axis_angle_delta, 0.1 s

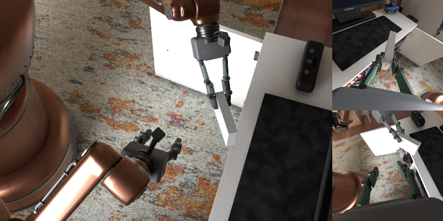R 669 -57 678, 0 71 -71, 100 0 0, 66. L 770 143 602, 41 -65 -64, -85 -53 0, 24. Camera 881 -548 1829, -17 44 -88, 95 32 -3

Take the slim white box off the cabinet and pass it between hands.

right position: 0.0 0.0 0.0
left position: -2.3 -1.5 0.3; rotation: 0.00 0.00 -1.00 12.0; gripper: 2.0
